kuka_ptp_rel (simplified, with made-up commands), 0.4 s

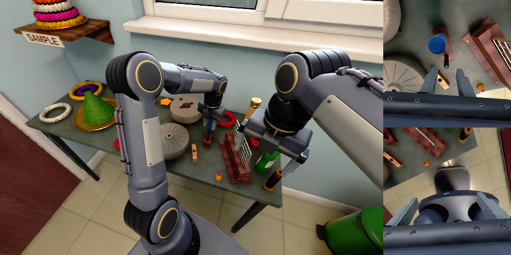R joints -74 23 -26 83 -3 91 48, 305 46 343, 0 0 -100, 0 -100 0, 110. L joints 8 24 4 92 -24 64 7, 478 293 150, 0 0 -100, 0 -100 0, 34. Torso joints 524. Base. Camera 34 50 689, 53 41 -74, 62 -79 0

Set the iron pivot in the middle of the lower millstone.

L: PTP_REL {A1 1.00, A2 3.47, A3 -1.08, A4 2.33, A5 -1.15, A6 -6.06, A7 0.77}
